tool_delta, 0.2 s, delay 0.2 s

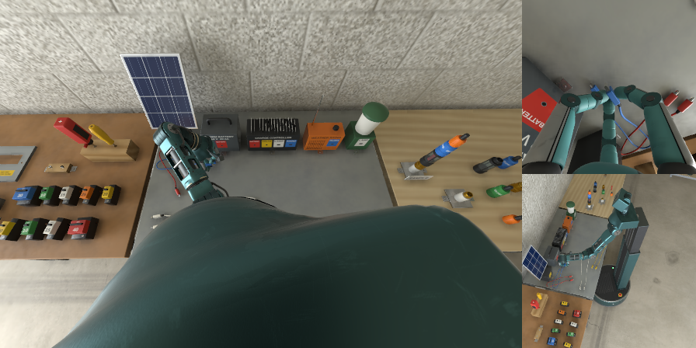R -218 706 392, 0 100 0, -89 0 -46, 6, tips 0 -9 150, 15 9 152, -6 4 151. Base. Head -25 64. Camera 752, 0 90 44, 100 0 0

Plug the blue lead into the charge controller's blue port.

R514493498500501497494t500504498i486492493m511494493
